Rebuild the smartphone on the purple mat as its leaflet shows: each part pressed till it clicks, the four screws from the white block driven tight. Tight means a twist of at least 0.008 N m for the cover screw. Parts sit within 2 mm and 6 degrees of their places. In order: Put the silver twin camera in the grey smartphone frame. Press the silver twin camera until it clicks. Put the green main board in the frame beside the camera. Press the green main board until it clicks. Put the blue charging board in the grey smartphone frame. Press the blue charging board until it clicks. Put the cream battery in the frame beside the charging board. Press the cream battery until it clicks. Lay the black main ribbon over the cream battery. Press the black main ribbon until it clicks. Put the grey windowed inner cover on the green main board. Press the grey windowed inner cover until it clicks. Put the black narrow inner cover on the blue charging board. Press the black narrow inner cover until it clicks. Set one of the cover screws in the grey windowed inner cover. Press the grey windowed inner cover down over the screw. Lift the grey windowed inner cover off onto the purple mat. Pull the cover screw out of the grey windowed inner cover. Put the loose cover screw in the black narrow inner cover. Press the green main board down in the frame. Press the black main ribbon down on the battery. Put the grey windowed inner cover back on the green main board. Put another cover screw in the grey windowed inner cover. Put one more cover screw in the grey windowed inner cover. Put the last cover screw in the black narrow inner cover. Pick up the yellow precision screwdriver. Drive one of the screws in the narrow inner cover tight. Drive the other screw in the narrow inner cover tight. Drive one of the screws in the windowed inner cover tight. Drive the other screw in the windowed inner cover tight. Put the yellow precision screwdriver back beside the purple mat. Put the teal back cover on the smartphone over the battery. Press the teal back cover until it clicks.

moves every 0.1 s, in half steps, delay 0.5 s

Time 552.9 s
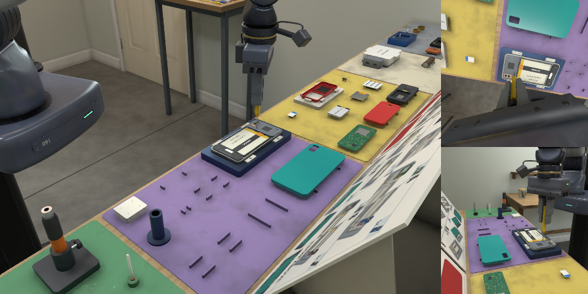C534 R519590432500600500479500402011e455476425

R500500500500614500500
R500500500500614500500
R500500500500616500500
R499500498500614500500
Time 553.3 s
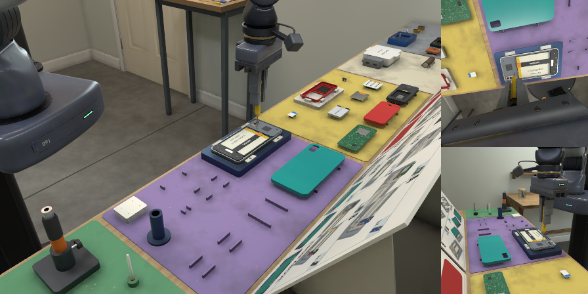C534 R519590432500600500437500423011e455476425

R499500498502614499500
R499500498502614499500
R499500496500616500500
R499500496500614500500
